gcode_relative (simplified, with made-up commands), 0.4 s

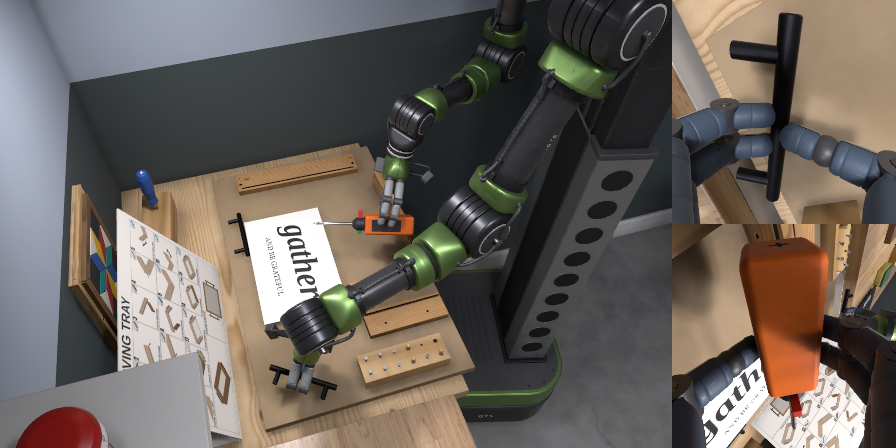R 365 135 992, 23 75 -62, -9 65 75, 35, tips 0 -24 143, 12 28 147, -12 29 147. L 545 468 916, 20 21 -96, -23 -94 -26, 3, tips 0 6 125, 12 -14 130, -12 -14 129. Base. Camera 460 941 1951, 1 -64 -77, -100 1 -3

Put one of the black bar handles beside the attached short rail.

T1 G91 G1 X0.0 Y0.0 Z0.0 A0.0 B0.0 C0.0 S20.2
T2 G91 G1 X-8.8 Y-11.7 Z9.2 A5.8 B-3.2 C-14.7 S0.0
